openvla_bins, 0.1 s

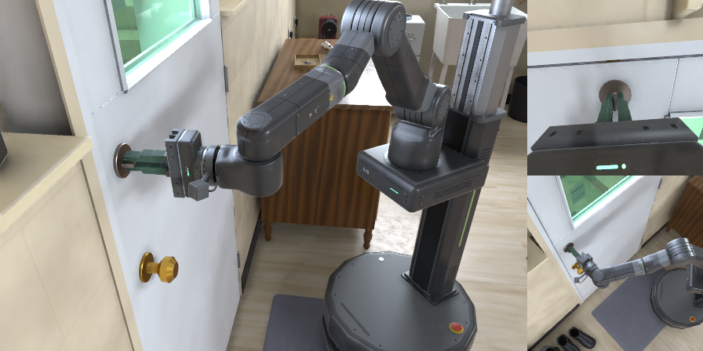R -227 -25 750, -99 -6 14, -3 -84 -54, 8. Camera 1512, -2 -85 -52

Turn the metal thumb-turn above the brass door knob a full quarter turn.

128 128 128 126 129 129 54
